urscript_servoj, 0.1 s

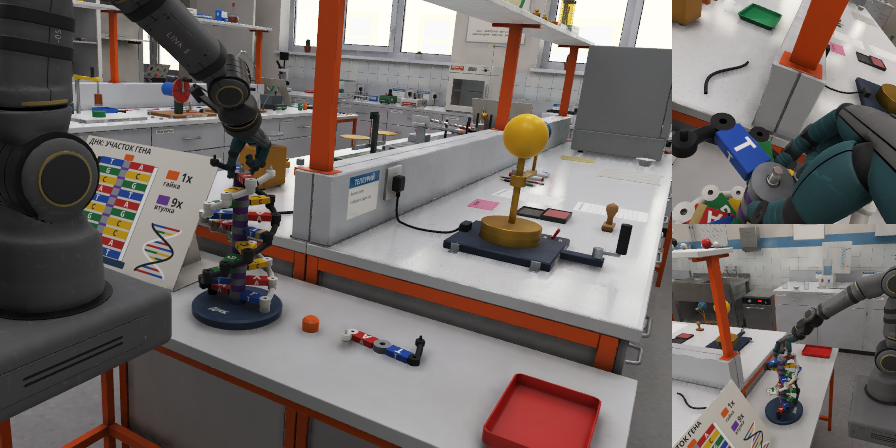R joints 3 -4 -3 129 50 21 -28, 469 35 280, 8 41 -91, 98 -20 -1, 20, tips 13 16 105, 13 61 105, 5 37 63. Torso joints 573. Base. Camera -341 -646 487, 83 49 -27, 52 -85 7
servoj([0.0590, -0.0652, -0.0549, 2.2518, 0.8683, 0.3732, -0.4914])
rq_move(191)
set_thumb([0.013, 0.016, 0.105])
set_index([0.013, 0.061, 0.105])
set_middle([0.005, 0.037, 0.063])
set_torso([0.573])
set_base([0.000, 0.000, 0.0000])

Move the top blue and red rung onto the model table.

servoj([0.0579, -0.0636, -0.0558, 2.2536, 0.8752, 0.3708, -0.4992])
rq_move(208)
set_thumb([0.013, 0.020, 0.105])
set_index([0.013, 0.057, 0.105])
set_base([0.000, 0.000, 0.0001])
